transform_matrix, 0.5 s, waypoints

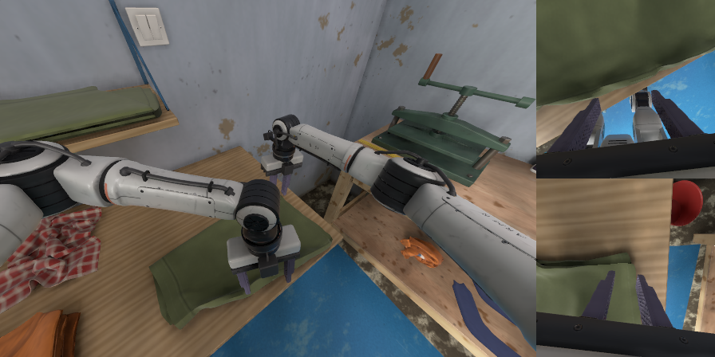R 595 -90 886, -2 5 -100, 34 -94 -5, 36. L 296 -22 910, -9 -4 -99, 14 -99 3, 87. Base. Head -6 43. Camera 152 -8 1377, 73 -7 -68, -10 -100 0
right matrix: 0.940 0.340 -0.020 0.595 0.341 -0.939 0.049 -0.090 -0.002 -0.053 -0.999 0.886; gripper: 0.036
left matrix: 0.985 0.143 -0.094 0.296 0.140 -0.989 -0.039 -0.022 -0.098 0.025 -0.995 0.910; gripper: 0.087
base: 0.000 0.000 0.000
head: -0.099 0.750

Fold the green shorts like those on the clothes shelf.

right matrix: 0.925 0.380 -0.013 0.594 0.381 -0.924 0.025 -0.113 -0.003 -0.028 -1.000 0.909; gripper: 0.043
left matrix: 0.961 -0.274 -0.048 0.327 -0.274 -0.962 -0.007 0.010 -0.045 0.020 -0.999 0.928; gripper: 0.080
